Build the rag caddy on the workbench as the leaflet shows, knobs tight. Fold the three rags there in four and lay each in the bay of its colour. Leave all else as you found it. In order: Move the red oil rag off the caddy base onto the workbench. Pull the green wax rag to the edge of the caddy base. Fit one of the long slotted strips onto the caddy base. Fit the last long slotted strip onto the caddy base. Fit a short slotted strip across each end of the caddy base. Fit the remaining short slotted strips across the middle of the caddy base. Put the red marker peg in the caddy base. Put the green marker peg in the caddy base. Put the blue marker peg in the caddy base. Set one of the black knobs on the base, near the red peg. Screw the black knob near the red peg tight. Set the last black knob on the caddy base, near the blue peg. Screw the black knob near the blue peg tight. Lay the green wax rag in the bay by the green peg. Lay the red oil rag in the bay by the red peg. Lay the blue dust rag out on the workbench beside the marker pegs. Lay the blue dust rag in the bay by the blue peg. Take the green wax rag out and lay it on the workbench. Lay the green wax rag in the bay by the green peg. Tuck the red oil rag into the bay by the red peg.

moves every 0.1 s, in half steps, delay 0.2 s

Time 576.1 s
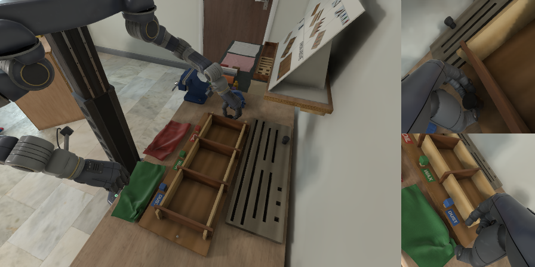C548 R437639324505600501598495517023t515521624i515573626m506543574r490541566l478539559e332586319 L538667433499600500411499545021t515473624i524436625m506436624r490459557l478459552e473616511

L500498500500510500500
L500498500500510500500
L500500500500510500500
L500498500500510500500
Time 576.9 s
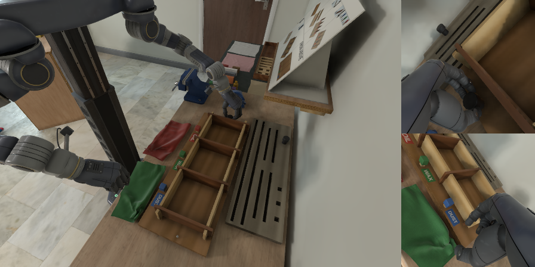C548 R437639324505600501598495517023t515521624i515573626m506543574r490541566l478539559e332586319 L538667433500600501417499556021t518473624i523436625m505437623r490458556l478458551e474612514

L500498500500510500500
L500500500500510500500t497474491
L499500499499508499500
L499498499499506499500t495474491
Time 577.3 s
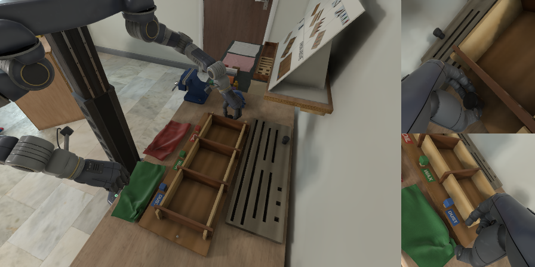C548 R437639324505600501598495517023t515521624i515573626m506543574r490541566l478539559e332586319 L538667433499600501421499561021t519473624i523436625m505438623r490457556l478458551e475610515

L499498499500506500500
L499500499500506500500
hold
L499498499500504500500t494474491
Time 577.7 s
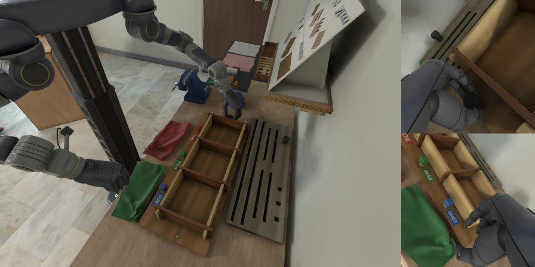C548 R437639324505600501598495517023t515521624i515573626m506543574r490541566l478539559e332586319 L538667433499600500423499564021t519472624i523436625m505438623r490457556l478458551e476609515

L499498499500506500500
hold
L499500499499504499500t493474490
L499500499499506499500e507488504
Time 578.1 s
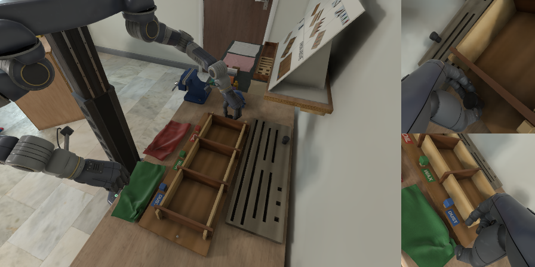C548 R437639324505600501598495517023t515521624i515573626m506543574r490541566l478539559e332586319 L538667433499600501424499565021t519472624i523435625m505438623r490457556l478458551e476609515

L499498499500506500500e509488502
Lt491474490m501506497e506494500
L499500499500504500500
L499500499499506499500
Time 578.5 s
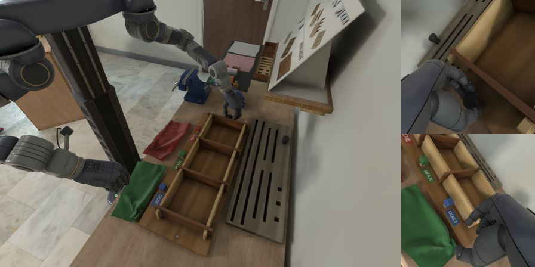C548 R437639324505600501598495517023t515521624i515573626m506543574r490541566l478539559e332586319 L538667433499600500426499567021t519472624i523435625m505438623r490457556l478458551e477607516

L499498501500500500500
hold
Lt491475490
hold
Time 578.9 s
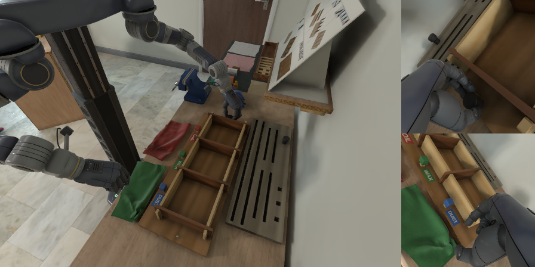C548 R437639324505600501598495517023t515521624i515573626m506543574r490541566l478539559e332586319 L538667433499600500426499567021t517472624i523435625m506437623r490457556l478458551e477607516

hold
L500498500500504500500t492471488i498516494m500509496
L500498500500508500500t493468487i498517494m500511496
L500498500499508499500t493468486
L499500499499508499500i498517494
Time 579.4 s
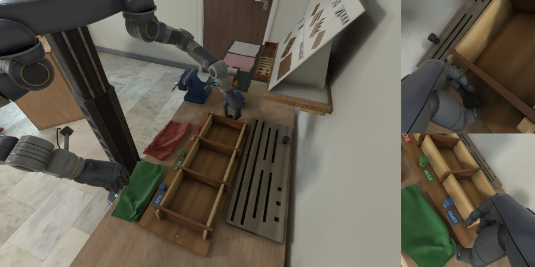C548 R437639324505600501598495517023t515521624i515573626m506543574r490541566l478539559e332586319 L538667433499600500427499568020t517472624i523435625m506437624r490457556l478458551e477607516

L497500500500510500500t492467486
L499500499500510500500
L499500499500510500500
L497500500500510497500
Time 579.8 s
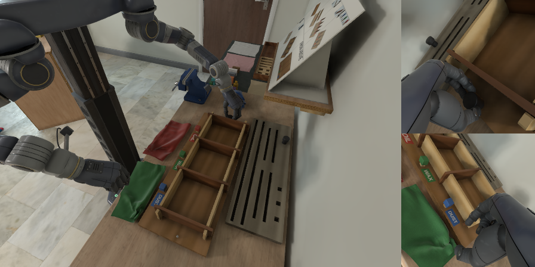C548 R437639324505600501598495517023t515521624i515573626m506543574r490541566l478539559e332586319 L538667433499600500430499571020t517472624i523435625m505437624r490457556l478458551e477606516

L499500499499510499500
L499500499500510500500t490468486i498518494m501510495
L499500499500510500500
L499500499500510500500
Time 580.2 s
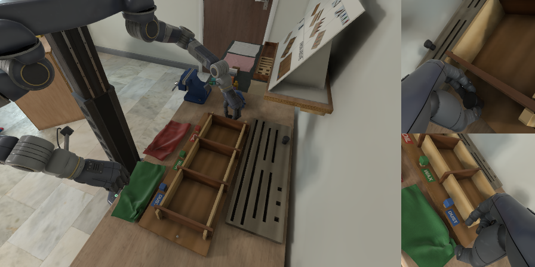C548 R437639324505600501598495517023t515521624i515573626m506543574r490541566l478539559e332586319 L538667433500600500434500575020t518472624i523435625m505437624r490457556l478458551e478604517

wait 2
Lt495475491i498514496m500507497
Lt496491498i499505499m500503499
Lt500501500i500499500m500499500
Lt499502500i500498500m500497500
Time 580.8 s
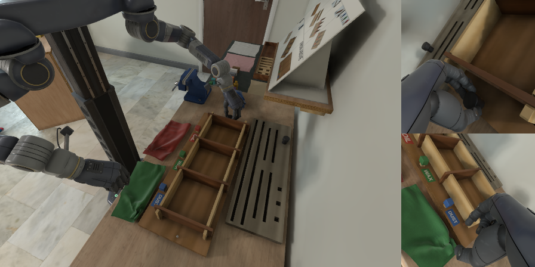C548 R437639324505600501598495517023t515521624i515573626m506543574r490541566l478539559e332586319 L538667433500600500436500577020t519472624i524435625m505438624r490457556l478458551e479604517

Lt499502500i500497500m500496500
Lt499503500i500496500m500496500
Lt497508500i500492500m501491501r500501504l500502504
Lt496507500r500501503l500501503
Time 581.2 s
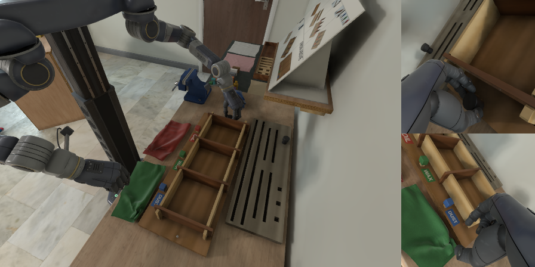C548 R437639324505600501598495517023t515521624i515573626m506543574r490541566l478539559e332586319 L538667432500600500437500578027t519476624i523432625m505434624r490457556l478458551e479603517

Lt497504500m501494501r500502506l501502505
Lr500501504l501500503
Ll500500503
Lr500500502l500500502
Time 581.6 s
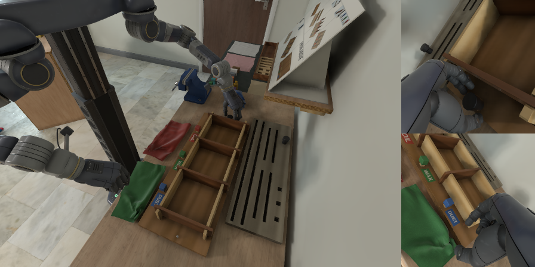C548 R437639324505600501598495517023t515521624i515573626m506543574r490541566l478539559e332586319 L538667433500600500437500578042t516482624i523425625m506425625r490459561l478460556e479603517

Lr500500502
Lr500500502l501500501
Lr500500502l501500501
L499494501i500499500m500499500
L497476500499498499500l500501501
L499454499499492499500
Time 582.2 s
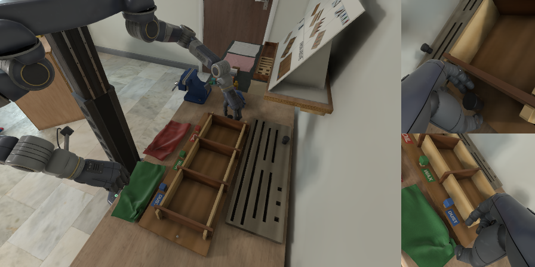C548 R437639324505600501598495517023t515521624i515573626m506543574r490541566l478539559e332586319 L538667433500600500437500578042t516482624i523425625m506425625r490459565l479460559e479603517

L503444497499486499500
L508446491496480496500e508490500
L513450485495476493500
L516454485494476492500
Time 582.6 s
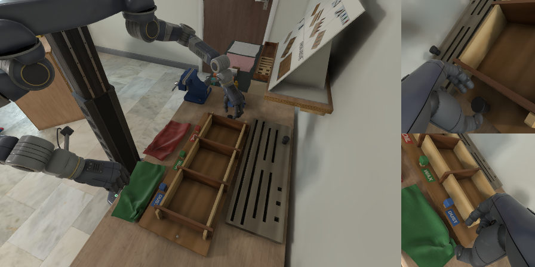C548 R437639324505600501598495517023t515521624i515573626m506543574r490541566l478539559e332586319 L539657432501600499431502573043t516482624i524424625m506424625r490460566l478461560e479601518

L509472490496484496500
L503490497499494499500
hold
hold
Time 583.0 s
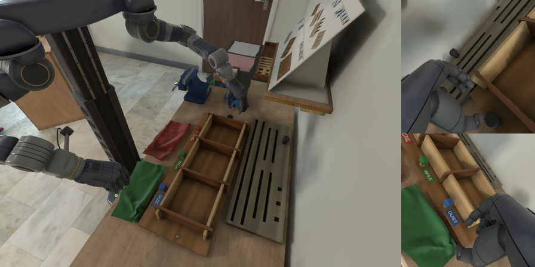C548 R437639324505600501598495517023t515521624i515573626m506543574r490541566l478539559e332586319 L542649429505600496422507562043t516482624i524424625m506424625r490460566l478461560e480602516

hold
Lt499504501i499495501m499504498
L497500500t499512502i497486502m499519487
Lt499522500i495478500m499527472
Lt500524498i494479498m500525459
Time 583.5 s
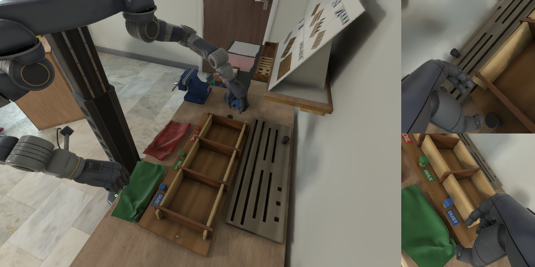C548 R437639324505600501598495517023t515521624i515573626m506543574r490541566l478539559e332586319 L542650429506600496422507562048t515488626i522417627m506432620r490460566l478461560e480603516

Lt501517497i495486496m501512466
Lm501504484
Lt500503499m501501494
Lm500500497
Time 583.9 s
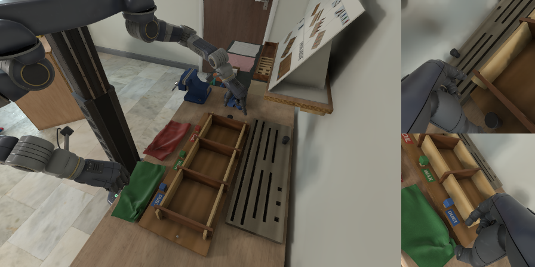C548 R437639324505600501598495517023t515521624i515573626m506543574r490541566l478539559e332586319 L542650429506600496422507562069t515511623i516398625m506456578r490460566l478461560e480603516

hold
hold
L505498497499496499500t500499501i500497499
L513498488498492496500t500496501i499500500
L520500480495488493500
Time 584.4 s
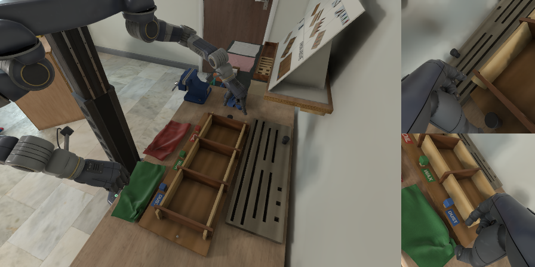C548 R437639324505600501598495517023t515521624i515573626m506543574r490541566l478539559e332586319 L542650429506600496422507562069t515512623i516399625m506456575r490460566l478461560e480603516

L527500476494486492500i500503500
L530498476497486492500t500497501i500501500
L528498474497486492500t500491502i500507501m500500498r500500499l501500499
L530500476495484490500t500496500i500504500m500500499r500500501l501500500
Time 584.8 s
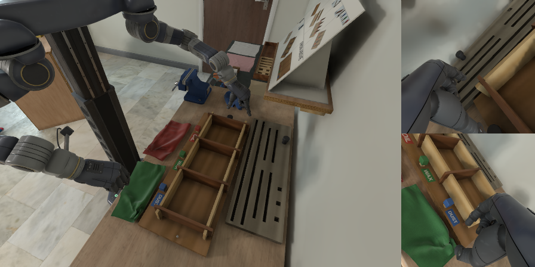C548 R437639324505600501598495517023t515521624i515573626m506543574r490541566l478539559e332586319 L548650424511599493417513554064t515509624i515401626m506456575r490460566l478461560e483608510

L528500474495484490500t500495500i500504500r500500501e515522468
L528498474495486490500t500500499i500502499m500500501
L528500474495486490500t500498500i500503500
L534502474495486493500t500497500i500504500
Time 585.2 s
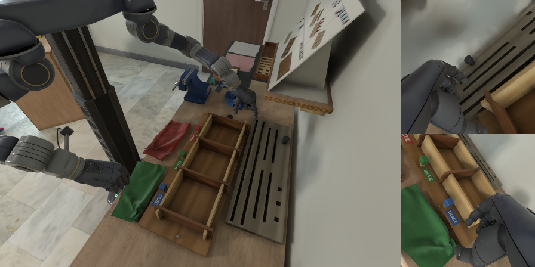C548 R437639324505600501598495517023t515521624i515573626m506543574r490541566l478539559e332586319 L555650418518598492412520544054t515501625i515406626m506456574r490460566l479461559e487613503

L538506475497488495500i500505500
L543510476497492495500t500497500i500504500
L546512479498496496500t500494500i500504500e528494469
L547514480t500498500i500503500e532486470
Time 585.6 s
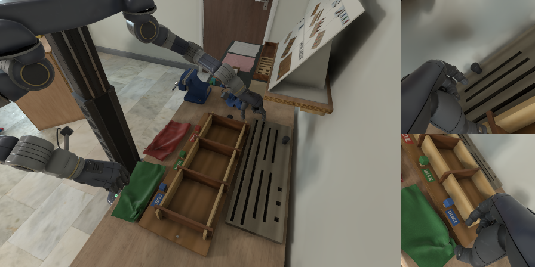C548 R437639324505600501598495517023t515521624i515573626m506543574r490541566l478539559e332586319 L563651412523597491409525535049t515498625i515412625m506456574r490460566l479461560e491616495

L547514480t500498500i500504500
L547516480t500498500
L547516480t500494500i500504500
L546516482t500499500
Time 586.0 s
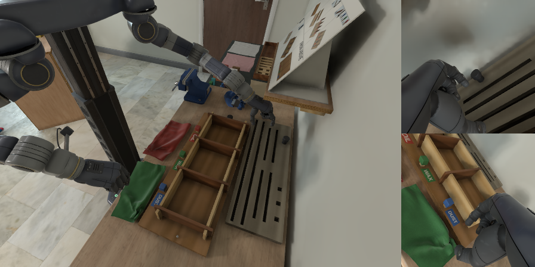C548 R437639324505600501598495517023t515521624i515573626m506543574r490541566l478539559e332586319 L574654407524597491409526534043t515495625i515416626m506456574r490460566l479461560e497614488

L547516483t500494499i500509499m500500497r500500498l500499498
L549516482500500500500t500498500i500502500m501500500r500501500l500499500e529480459
L549516482t500497500i500502500m500500501r500500501l500500501e529476456
L549514482501500501500t500496500r500500501
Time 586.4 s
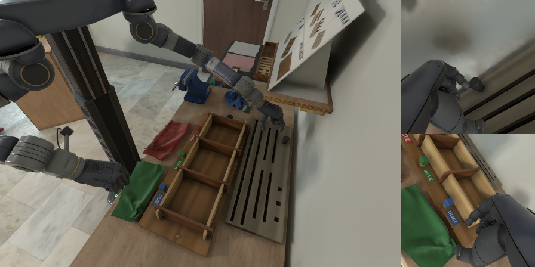C548 R437639324505600501598495517023t515521624i515573626m506543574r490541566l478539559e332586319 L585658403524597491409525534034t515489625i515423625m506456573r490460565l479461559e503611480

L546514485500500503500
L536510487500500503500t500496500i500501500
L525504493t500497500i500505500m500500499r500500499l500500499
L511500497t500491499i501511499m500500497r500500497l500500498
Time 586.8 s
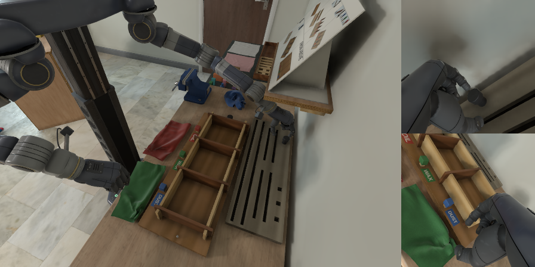C548 R437639324505600501598495517023t515521624i515573626m506543574r490541566l478539559e332586319 L595662399522597492409523534030t515485625i515423625m506456574r490460566l479461560e508606469

Lt500499500i500499500m501500500r500499500l501500500
Lm500500501r500500501l500500501
Ll500500501
L499500501t500501500i500499500
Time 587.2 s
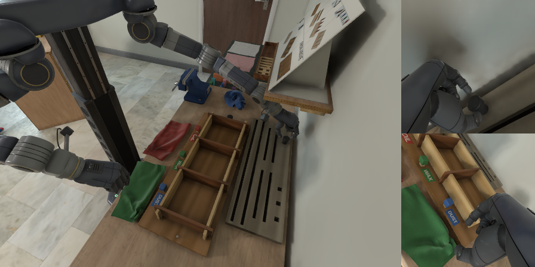C548 R437639324505600501598495517023t515521624i515573626m506543574r490541566l478539559e331586319 L598663398521597492409523534023t515480624i515427625m507457573r490460565l479461559e509605467

L500504503502500504500
L501508501503500508500t500499500
L503510500503500508500
L503510500503500508500t500499500
